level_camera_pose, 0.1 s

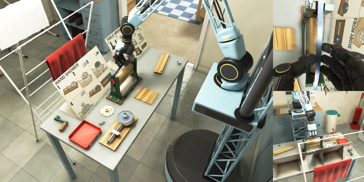R -83 921 1130, -12 99 7, -86 -14 49, 7, tips 0 -16 175, 30 14 178, 0 14 178, -30 14 178. Camera 1160, 0 73 69, 100 0 0
R479730533488599507414486549007t500500500i500500500m500500500r500500500

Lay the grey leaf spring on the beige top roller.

R479734532487599507414486549000t500513494i500492497m500493497r500492497
